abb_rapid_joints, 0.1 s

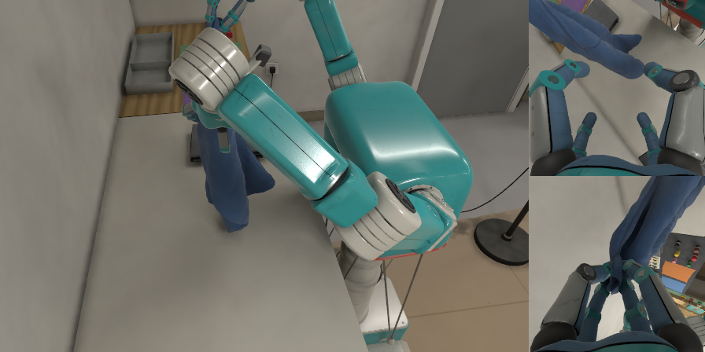R joints 158 47 -96 65 -49 81 111, 426 -40 620, 57 35 -74, -57 82 -5, 0, tips 0 -9 124, 8 0 125, 0 5 127, -11 0 124. L joints 131 61 -80 54 -27 106 -138, 426 185 560, -9 -64 -76, -99 13 1, 82, tips 0 47 123, 48 0 123, 0 -48 123, -48 0 123. Torso joints 361. Base. Camera 444 737 946, -11 -72 -69, -99 15 0
T_ROB_R: MoveAbsJ [157.5,46.8,-96.5,65.0,-49.0,81.0,110.6], vmax, fine, tool0;
T_ROB_R: g_MoveTo 0.3;
T_ROB_R: Set_thumb [0.0,-8.6,124.0];
T_ROB_R: Set_index [8.5,0.0,125.1];
T_ROB_R: Set_middle [0.0,5.1,126.7];
T_ROB_R: Set_ring [-10.5,0.0,124.0];
T_ROB_L: MoveAbsJ [131.4,60.6,-80.1,54.3,-26.5,106.4,-138.2], vmax, fine, tool0;
T_ROB_L: g_MoveTo 81.5;
T_ROB_L: Set_thumb [0.0,47.2,123.5];
T_ROB_L: Set_index [47.7,0.0,123.0];
T_ROB_L: Set_middle [0.0,-47.7,123.4];
T_ROB_L: Set_ring [-47.5,0.0,123.2];
Set_torso [361.2];
Set_base [0.0,0.0,0.0];

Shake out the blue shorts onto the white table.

T_ROB_R: MoveAbsJ [157.6,46.3,-96.4,63.7,-49.0,81.6,110.0], vmax, fine, tool0;
T_ROB_R: g_MoveTo 0.0;
T_ROB_R: Set_thumb [0.0,22.3,99.5];
T_ROB_R: Set_index [-34.4,0.0,82.6];
T_ROB_R: Set_middle [0.0,-39.8,81.3];
T_ROB_R: Set_ring [29.0,0.0,86.0];
T_ROB_L: MoveAbsJ [129.9,65.9,-79.8,60.7,-25.0,103.2,-134.0], vmax, fine, tool0;
T_ROB_L: g_MoveTo 81.9;
T_ROB_L: Set_thumb [0.0,47.4,123.5];
T_ROB_L: Set_index [47.2,0.0,123.6];
T_ROB_L: Set_middle [0.0,-47.6,123.4];
